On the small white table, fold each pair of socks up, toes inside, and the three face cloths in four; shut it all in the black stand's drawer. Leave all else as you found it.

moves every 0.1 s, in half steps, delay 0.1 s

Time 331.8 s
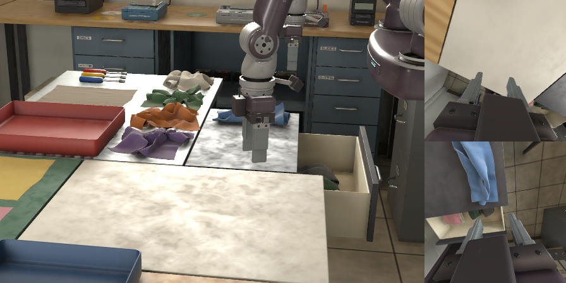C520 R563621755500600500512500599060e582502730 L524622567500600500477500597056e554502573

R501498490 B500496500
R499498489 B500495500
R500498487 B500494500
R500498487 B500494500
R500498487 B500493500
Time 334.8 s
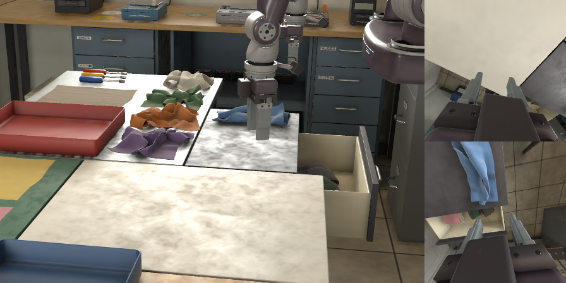C520 R564621755500600500512500599060e577496745 L528622601500600500478500597056e558502607

R496500465 B500483500
R498500466 B500483500
R499498466 B500483500
R498498466 B500482500
R498498464 B500482500
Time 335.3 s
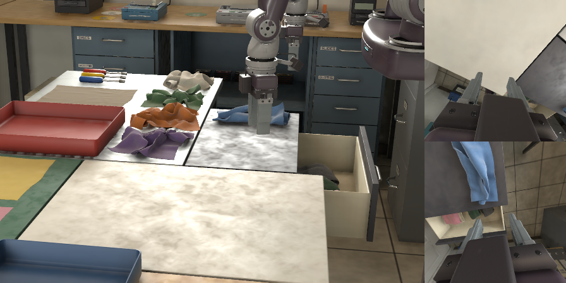C520 R564621755500600500512500599060e576496748 L529622610500600500478500597056e559502616

R498498466 B500482500
R498498466 B500482500
R498498464 B500482500
R498498464 B500482500
R496498463 B500482499
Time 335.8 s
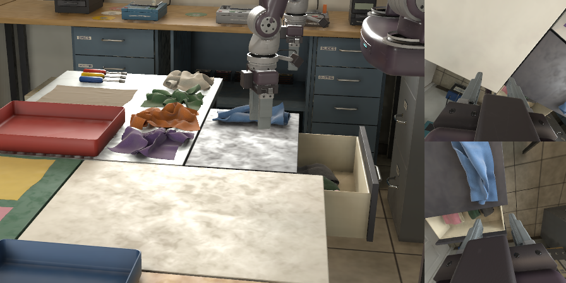C520 R564621755500600500512500599060e574495750 L530622619500600500478500597056e560502625

R496498465 B500482499
R496498465 B500482500
R496496465 B500481500
R496496465 B500481500
R496496465 B500481500
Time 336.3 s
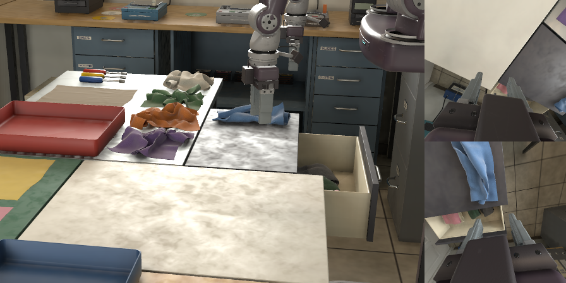C520 R564621755500600500513500599060e574495752 L531622629500600500478500597056e561502635

R496498465 B500482500
R494496465 B500482500
R494496465 B500482500
R496496465500498500500 B500482500
R496496465 B500482500
